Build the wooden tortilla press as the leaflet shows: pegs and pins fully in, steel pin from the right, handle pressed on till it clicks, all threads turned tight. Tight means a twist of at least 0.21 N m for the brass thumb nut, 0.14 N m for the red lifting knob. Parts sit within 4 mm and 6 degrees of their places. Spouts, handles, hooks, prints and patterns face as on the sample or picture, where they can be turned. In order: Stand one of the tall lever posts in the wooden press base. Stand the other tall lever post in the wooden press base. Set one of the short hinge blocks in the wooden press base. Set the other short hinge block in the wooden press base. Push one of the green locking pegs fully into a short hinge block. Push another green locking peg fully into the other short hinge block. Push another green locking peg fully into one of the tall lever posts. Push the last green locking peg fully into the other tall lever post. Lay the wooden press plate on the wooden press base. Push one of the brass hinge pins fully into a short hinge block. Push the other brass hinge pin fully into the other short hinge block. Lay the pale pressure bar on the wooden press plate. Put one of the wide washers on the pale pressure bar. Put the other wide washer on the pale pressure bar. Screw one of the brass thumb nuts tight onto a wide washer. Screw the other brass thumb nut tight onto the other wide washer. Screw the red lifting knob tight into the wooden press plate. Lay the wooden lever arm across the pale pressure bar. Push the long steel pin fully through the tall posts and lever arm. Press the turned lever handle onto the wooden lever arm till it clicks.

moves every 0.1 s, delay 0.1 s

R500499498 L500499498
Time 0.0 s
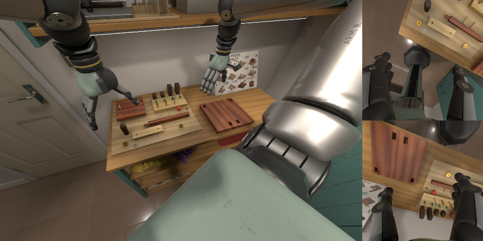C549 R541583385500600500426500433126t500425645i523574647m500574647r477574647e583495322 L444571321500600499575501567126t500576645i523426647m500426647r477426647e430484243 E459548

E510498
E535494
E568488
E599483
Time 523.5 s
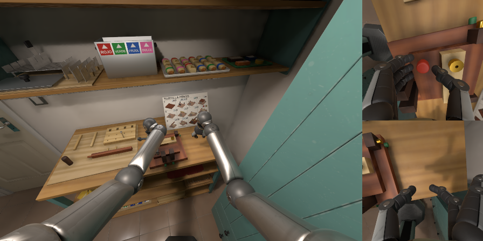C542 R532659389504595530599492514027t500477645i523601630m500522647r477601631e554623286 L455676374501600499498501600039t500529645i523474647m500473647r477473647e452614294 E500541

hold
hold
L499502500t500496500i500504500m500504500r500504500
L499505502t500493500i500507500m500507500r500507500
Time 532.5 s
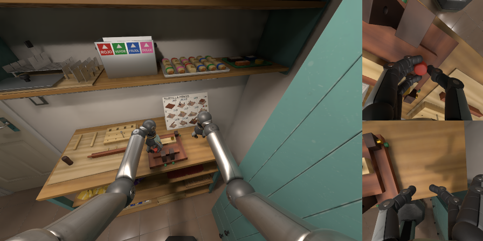C542 R532659390504595530599492514027t500477645i523601630m500522647r477601631e554622287 L453677374500600501421501438023t500517644i523491643m500477647r477493643e444622287 E500541

L500499499499512500500
hold
hold
L501500499t500493498m500509498
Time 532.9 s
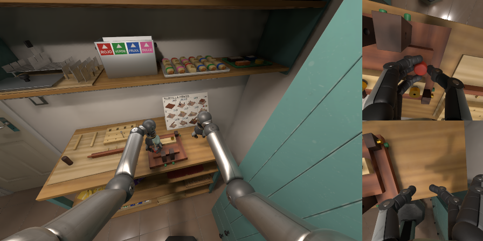C542 R532659390504595530599492514027t500477645i523601630m500522647r477601631e554622287 L453677374500600501407500464023t500517644i523491643m500476647r477493643e444620289 E500541

L503499500500500500500t500499500m500501500
L503496500t500501500i500499500m500499500
L502494499500498500500r500499500
L502494499500489500500t500500499i500498500m500499500r500498500
L502497499500477500500t500500499i500498500m500498500r500497500
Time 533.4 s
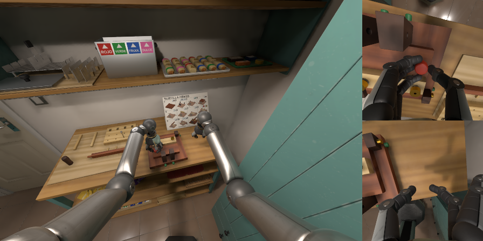C542 R532659390504595530599492514027t500477645i523601630m500522647r477601631e554622287 L454676374500600501407500463026t500519645i523491643m500476647r477492643e445620289 E500541

L501498499500462500500t500504499i500494501m500495500r500494501
L500498499500450500500t500509499i500487502m500493499r500486502
L500499499501445500500t500510499i500487502m500495499r500485502
L500500499501445500500t500506500i500489502m500498499r500488502
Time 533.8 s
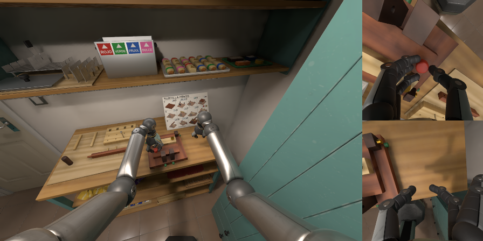C542 R532659390504595530599492514027t500477645i523601630m500522647r477601631e554623286 L454676374501600500439500421034t500523644i523485644m500472647r477486644e446622286 E500541

L499499499500444500500t500502501m500501500
L499498499500445500500m500503500r500497501
L500499498500445501500m500503500r500498501
L500499499500445501500i500499500
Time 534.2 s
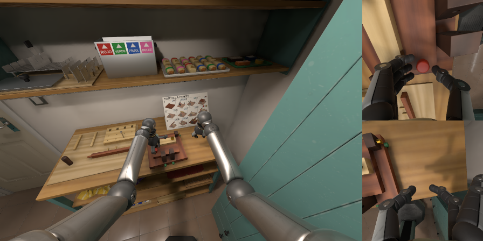C542 R532659390504595530599492514027t500477645i523601630m500522647r477601631e554623286 L453676374501600501516500401041t500529645i523474646m500470647r477474646e446624284 E500541

L500499499500444500500r500499500
L499499499501445500500m500501500
L499499498500445501500
L500499498500445500500
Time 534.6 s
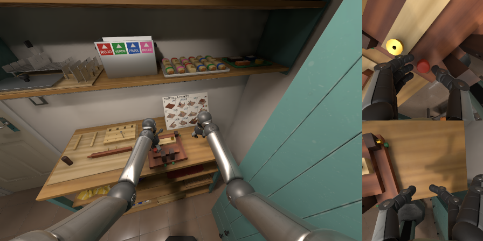C542 R532659390504595530599492514027t500477645i523601630m500522647r477601631e554622286 L453676374500600501584500445039t500529645i523473646m500472647r477473647e446624283 E500541

L500499499500445500500
L500499498500445500500
L500499498500445501500
L501499498500444501500
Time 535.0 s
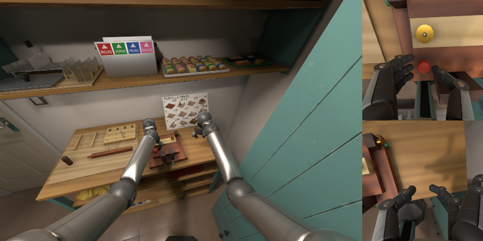C542 R532659390504595530599492514027t500477645i523601630m500522647r477601631e554622286 L453676374501600501597499524038t500529645i523473646m500473647r477473647e446623285 E500541

L501498499500445500500
L501499498500445500500
L501498498500445500500e509488512
L501499498500448500500
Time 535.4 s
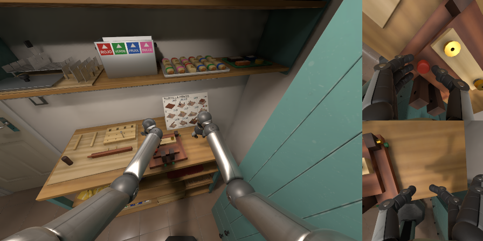C542 R532659390504595530599492514027t500477645i523601630m500522647r477601631e554623286 L454676374500600501548499588038t500529645i523473646m500473647r477473647e448619289 E500541

L501498499500468500500
hold
hold
L499499498500500500500
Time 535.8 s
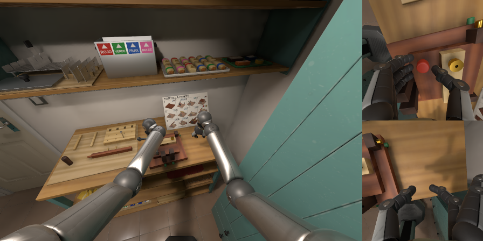C542 R532659389504595530599492514027t500477645i523601630m500522647r477601631e554622286 L454676374500600501500499600038t500529645i523473646m500473647r477473647e450616292 E500541

L499500498t500498500i500501500m500502500r500502500
L499502499t500495500i500505500m500505500r500505500
L500505500t500492500i500508500m500508500r500508500
Lt500495500i500510500m500510500
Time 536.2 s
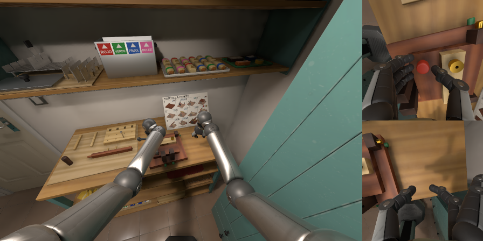C542 R532659389504595530599492514027t500477645i523601630m500522647r477601631e554623286 L454676374500600501500499600035t500527645i523475646m500475647r477475647e451616292 E500541

L500500499500502500500t500495500i500504500m500505500r500505500
L499499498500512501500t500495500i500504500m500499500r500505500
L499499498500524501500t500494498i500502499m500505498r500503499
L499499498500538500500t500481492i500509497m500513496r500509497
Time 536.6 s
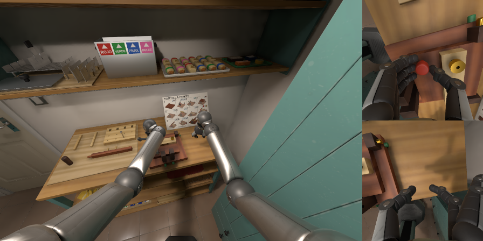C542 R532659390504595530599492514027t500477645i523601630m500522647r477601631e554623287 L454678374500600501507499600026t500522645i523482646m500478647r477482647e451616292 E500541

L500499498500549500500t500469484i500515494m500520493r500514494
L500499497500554500500t500467481i500516494m500522492r500515494
L500499496500556500500t500468482i500512495m500525491r500511495
L499499495500557499500t500472485i500505499r500505499
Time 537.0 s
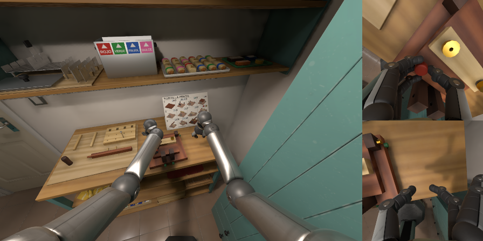C542 R532659389504595530599492514027t500477645i523601630m500522647r477601631e554622286 L454678374499600501567500574022t500517644i523495641m500478647r477495642e448620288 E500541

L498498495500556499500t500476488i500499501m500523493r500499501
L497499495500555499500t500480491i500496503m500520494r500496503
L496499496500556499500t500483493i500495503m500519495r500495503
L496499496500556499500t500486494i500495502m500517495r500495502
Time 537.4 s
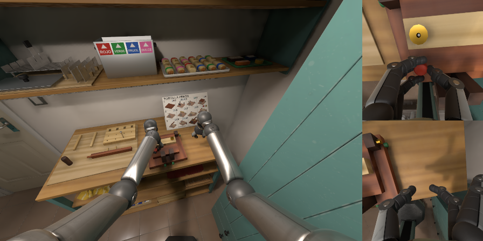C542 R532659389503595530599492514027t500477645i523601630m500522647r477601631e553623286 L454678374499600501600501500022t500516644i523499641m500477647r477498641e446623284 E500541

L496499496500556499500t500487495i500495502m500516496r500495502
L496500497500556500500t500489496i500496501m500515496r500496501
L496500496500556500500t500490496i500496501m500516495r500496501
L496500497501555499500t500490496m500513496
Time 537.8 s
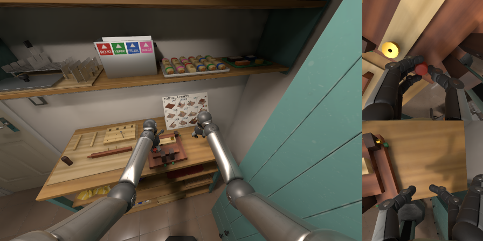C542 R532659389504595530599492514027t500477645i523601630m500522647r477601631e553623286 L454677374500600500568501426023t500518645i523493644m500478648r477492644e445624283 E500541

L496500497500556500500t500491497m500515496
L496500498500556500500t500490496m500515495
L496500498500555500500t500489496i500501500m500517495r500501500
L497500498500556500500e496490512
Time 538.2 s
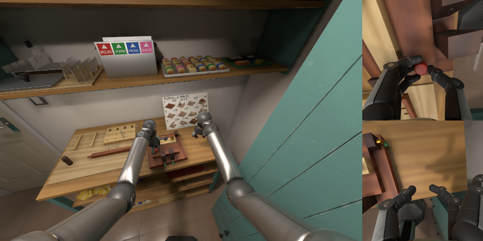C542 R532659390504595530599492514027t500477645i523601630m500522647r477601631e553622287 L454677373500600502492502400023t500518644i523491644m500477648r477490644e445625283 E500541

L497500499499557500500t500488496i500502500m500518495r500502500
L498500499499556500500i500501500r500501500
L498500499500552500500t500490496m500515495
L499500498500533500500t500492497i500499500m500515496r500499500
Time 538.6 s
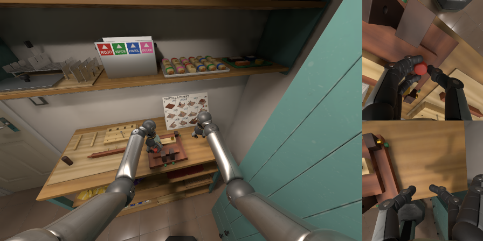C542 R532659390504595530599492514027t500477645i523601630m500522647r477601631e554623287 L453678374500600501421501438023t500517644i523492644m500476648r477491644e444621287 E500541

L499500498499511500500t500494498i500498501m500514496r500498501
L499500498499502500500t500495498i500497501m500513496r500497501
Lt500496499
L500500498t500497499m500510498r500499500
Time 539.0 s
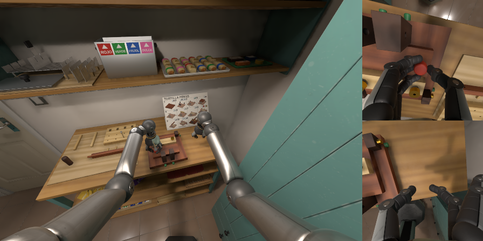C542 R532659390504595530599492514027t500477645i523601630m500522647r477601631e554623286 L453678374501600501407501464023t500517644i523491645m500476648r477490645e443620289 E500541

L501500498t500499500i500501500m500503500r500501500
L502499499t500499500m500500501
L502497499t500500499i500500499m500499500r500500499
L502494499500498500500t500501500i500499500r500499500
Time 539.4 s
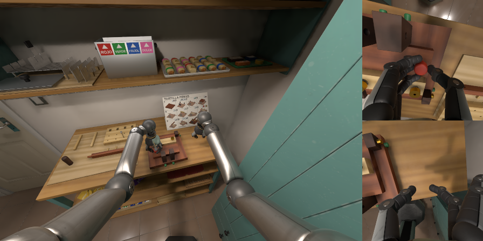C542 R532659390504595530599492514027t500477645i523601630m500522647r477601631e554623286 L453678374501600501407501464026t500518645i523490645m500475649r477489645e444619289 E500541

L501494499500488500500i500498500m500499499r500498500
L501496499500476500500t500503499i500496500m500497499r500496500
L501499499500462500500t500507500i500490501m500494500r500490501
L501499499500450500500t500511499i500486501m500494499r500487501
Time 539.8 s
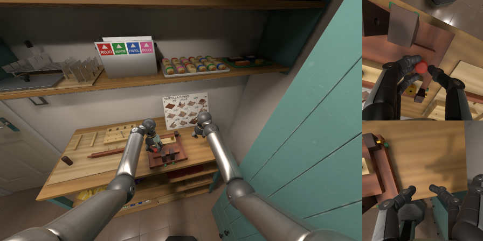C542 R532659389504595530599492514027t500477645i523601630m500522647r477601631e554623286 L453676374501600501418501442030t500520645i523488645m500473648r477487645e445620288 E500541

L500499499500446500500t500508500m500497499r500489501
L500499499500445500500t500504500i500492501m500500499r500493501
L499499499500444500500m500502500
L499499499500445500500m500503500r500498501
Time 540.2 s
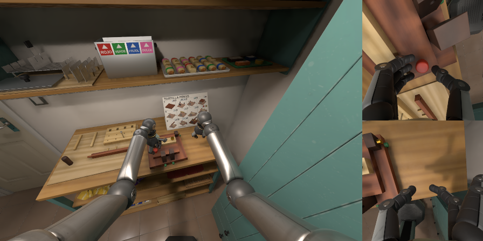C542 R532659390504595530599492514027t500477645i523601630m500522647r477601631e554623286 L454676374501600500486501401041t500529644i523475646m500470647r477475646e446623285 E500541

L499499499500446500500
L500499499500445500500
L500499498500445500500
L500499498500445500500
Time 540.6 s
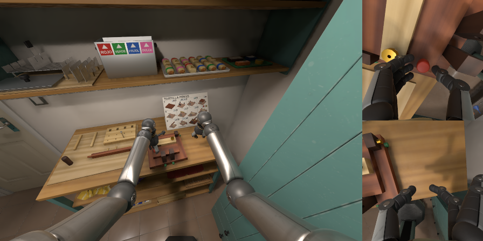C542 R532659390504595530599492514027t500477645i523601630m500522647r477601631e554623286 L453676374501600501563500422039t500529644i523474646m500472647r477473647e446624283 E500541

L500499498500444500500
L500499499500444500500
L500498499500446500500
L500498499499445500500
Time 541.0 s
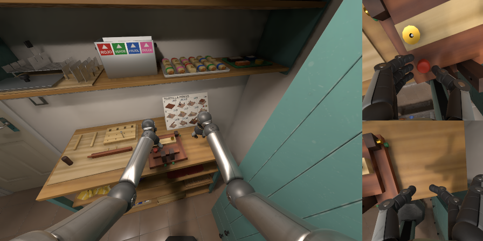C542 R532659390504595530599492514027t500477645i523601630m500522647r477601631e554623287 L453676374502600502600499494039t500529644i523474646m500472647r477473647e446624283 E500541

L500499498499444500500
L500499498499444501500
L501499498500446501500
L501499498500446500500e506491510
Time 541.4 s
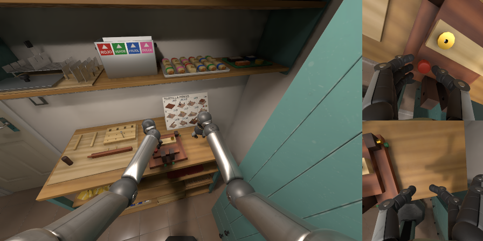C542 R532659390504595530599492514027t500477645i523601630m500522647r477601631e554623286 L453676374501600501572499570039t500529644i523474646m500472647r477473647e447622286 E500541

L501499498500445500500
L501498499499448500500
L501498499499468500500
L500498499500488500500
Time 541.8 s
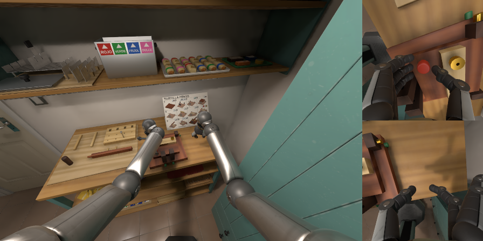C542 R532659390504595530599492514027t500477645i523601630m500522647r477601631e554623286 L454676374501600501504499600039t500529644i523474646m500472647r477473647e449618290 E500541

L500499498
hold
L499499498t500499501i500501501m500502500r500502500
L499502500t500496501i500505501m500506500r500506500
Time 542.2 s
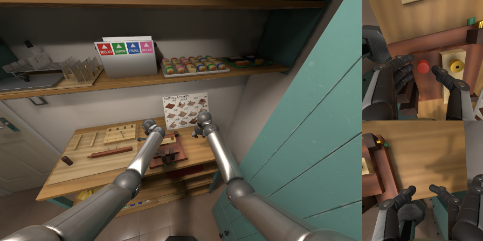C542 R532659390504595530599492514027t500477645i523601630m500522647r477601631e554623286 L454676374500600501500499600039t500529645i523474646m500472647r477473647e450617291 E500541

L500505501t500492500i500508500m500509500r500509500
Lt500490500i500506500m500506500r500506500
L500500499500502500500t500494500i500506500m500506500r500506500
L499499499500511500500t500495500i500505500m500501500r500504500
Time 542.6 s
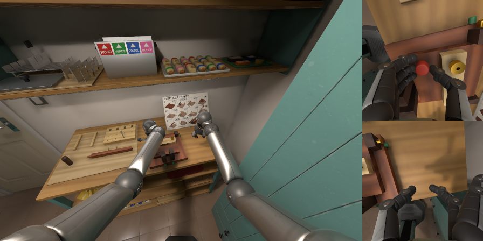C542 R532659389504595530599492514027t500477645i523601630m500522647r477601631e554623286 L454678374500600501500499600026t500522645i523480647m500478647r477481647e451616291 E500541

L500499498500523500500t500488495i500507498m500509497r500507498
L500499498501538500500t500475488i500512495m500517494r500512495
L500499498501550500500t500471484i500513494m500520493r500514494
L500499497500555500500t500475487i500508496m500519493r500509496
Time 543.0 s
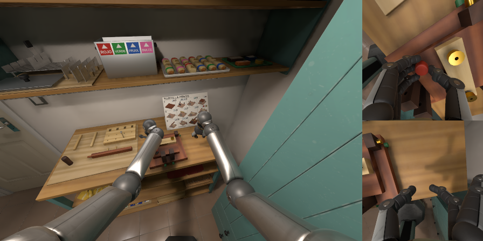C542 R532659389504595530599492514027t500477645i523601630m500522647r477601631e554622286 L454678374501600501541499591023t500518644i523490644m500478647r477491644e450618289 E500541

L499499496500556500500t500476489i500505499m500521493
L498498495501556500500t500479490i500501500r500501500
L498499495501556500500t500480491i500500501m500521493r500499501
L497499496501556500500t500481492i500498501m500520494
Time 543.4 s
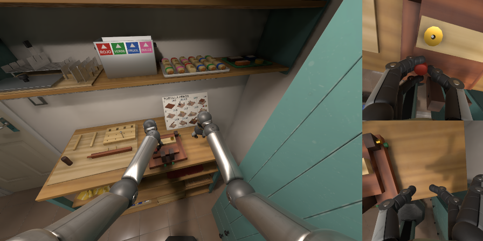C542 R532659389503595530599492514027t500477645i523601630m500522647r477601631e553623286 L454678374500600501595500530022t500517644i523496642m500477647r477497641e447622285 E500541

L497499496500555499500t500483493m500519494r500498501
L497499496500556500500t500484493i500497501m500518494r500497501
L497499497500556500500t500485494i500497501m500517495
L496499497500556500500t500486495r500497501
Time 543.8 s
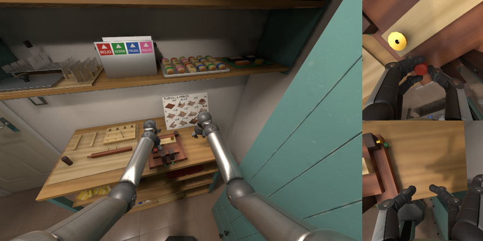C542 R532659389504595530599492514027t500477645i523601630m500522647r477601631e553623286 L454678374500600501587501450023t500517644i523494643m500477647r477495642e446624283 E500541

L496500496500556500500
L500498500501486500500t500485494m500515495
hold
Lt500485494m500517494r500501500
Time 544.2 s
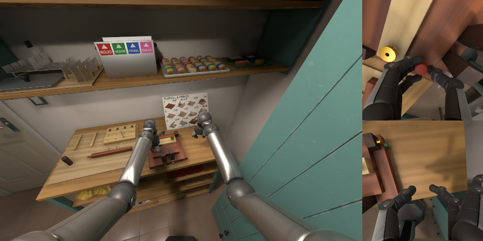C542 R532659390504595530599492514027t500477645i523601630m500522647r477601631e554623287 L454678374500600501575500434023t500518645i523492643m500477648r477492643e446624283 E500541

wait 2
L498498501t500490496m500511497
L497497501t500498499m500503499r500499500
L497494501t500501500m500499500
L497492501500498500500i500499500r500498500
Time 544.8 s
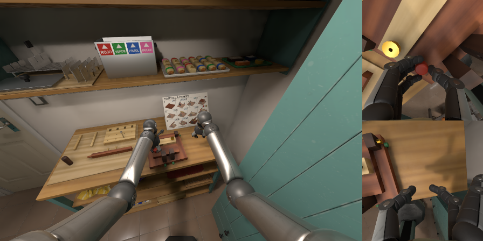C542 R532659390504595530599492514027t500477645i523601630m500522647r477601631e553622287 L454677374500600501576501436025t500520645i523492643m500478648r477493643e446624283 E500541

L498493500500488500500t500499499i500498500m500498500r500498500
L499496500501476500500t500499499i500498500m500498500r500498500
L500498500501462500500t500501499i500496500m500495500r500496500
L500499499500451500500t500506500i500488502m500494500r500488502
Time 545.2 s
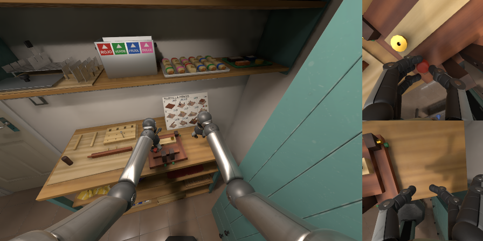C542 R532659390504595530599492514027t500477645i523601630m500522647r477601631e554622287 L454675375500600501590500457029t500522645i523491643m500476648r477491643e446624284 E500541

L500499498500445500500t500509500i500485503m500494500r500485503
L500500498500445500500t500507500i500487503m500498499r500487503
L500499498500445500500t500503500m500501499r500492502
L501498498500445500500i500496501r500496501
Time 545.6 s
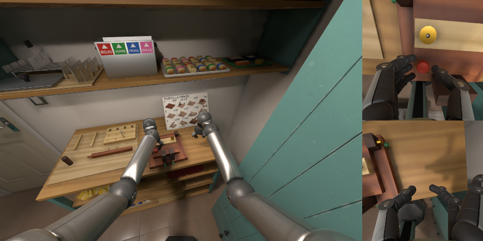C542 R532659390504595530599492514027t500477645i523601630m500522647r477601631e554622286 L454676374500600501594499535041t500529645i523476646m500471647r477476646e446622285 E500541

L501499498500445500500m500502500
L501499498499445500500i500498500r500498500
L501498499499445500500r500499500
L502499499500449500500e511487512
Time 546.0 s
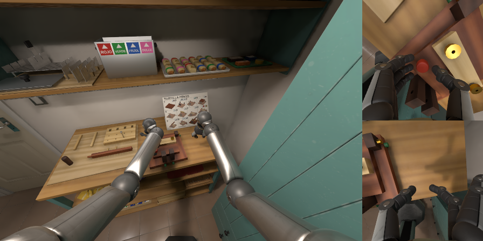C542 R532659390504595530599492514027t500477645i523601630m500522647r477601631e554623287 L454676374500600501537499593039t500529645i523474647m500473647r477474647e448619290 E500541

L501499498500468500500
hold
hold
hold
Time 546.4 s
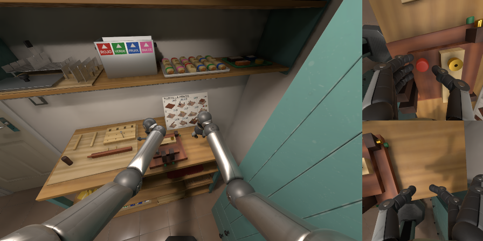C542 R532659389504595530599492514027t500477645i523601630m500522647r477601631e554623286 L454675374500600501500499600039t500529645i523473647m500473647r477473647e451616292 E500541

L498503499t500498500i500502500m500502500r500502500
L498506500t500495500i500505500m500506500r500505500
L499504499500500500500t500491500i500509500m500509500r500509500
L499501498500501501500t500490500i500505500m500505500r500505500
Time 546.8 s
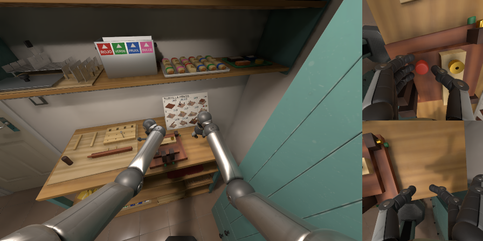C542 R532659389504595530599492514027t500477645i523601630m500522647r477601631e554622286 L454677375500600501500499600033t500527645i523476647m500476647r477476647e452615292 E500541

L499499498500511500500t500495500i500505500m500500499r500505500
L500499498500524500500t500495500i500505500m500500499r500504500
L500499498501539500500t500488495i500507498m500510497r500507498
L500499498501550500500t500475488i500513495m500517495r500513495
